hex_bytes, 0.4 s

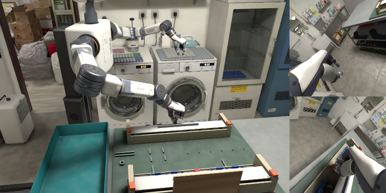R 150 654 945, 8 100 -4, 93 -6 36, 0, tips 12 38 124, 20 45 124, 7 45 63, -10 43 56, -22 41 51. L 253 503 1586, 12 99 -1, -89 11 44, 7, tips 15 -31 124, 15 -62 125, 6 -43 74, -10 -40 66, -22 -39 59. Camera 717, -1 47 88, 100 1 0

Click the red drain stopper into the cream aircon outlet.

7F77FC79A800800801FFF7F97D08167F483C81B8008008148008008008057F980C8027FF800800800801EDB800800800800800800800800800800800800800800800
